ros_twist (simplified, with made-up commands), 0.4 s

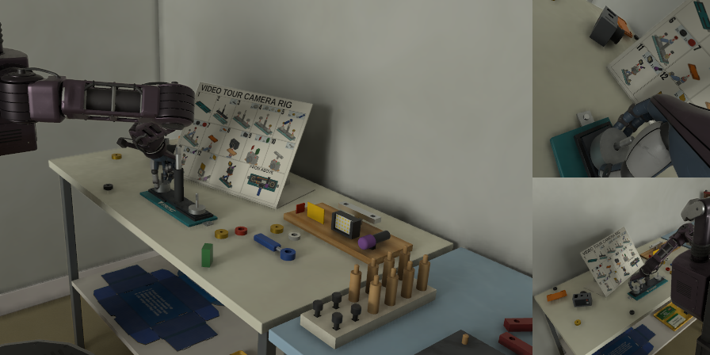R 461 -27 42, 0 0 -100, 86 50 0, 38, tips 12 13 104, 20 63 105, 5 63 105, -9 36 47, -18 36 43. Base. Camera -287 -1436 636, 59 74 -34, 79 -61 3

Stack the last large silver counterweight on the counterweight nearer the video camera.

twist: {linear: {x: 0.000, y: 0.000, z: 0.000}, angular: {x: 0.00, y: 0.00, z: 0.00}}
gripper: {position: 0.055}
thumb: {thumb_x: -0.002, thumb_y: -0.046, thumb_z: 0.003}
index: {index_x: 0.001, index_y: 0.034, index_z: 0.002}
middle: {middle_x: 0.000, middle_y: 0.039, middle_z: 0.003}
ring: {ring_x: 0.001, ring_y: 0.002, ring_z: 0.003}
little: {little_x: -0.001, little_y: -0.003, little_z: 0.007}
cmd_vel: {linear: {x: 0.000, y: 0.000}, angular: {z: 0.000}}
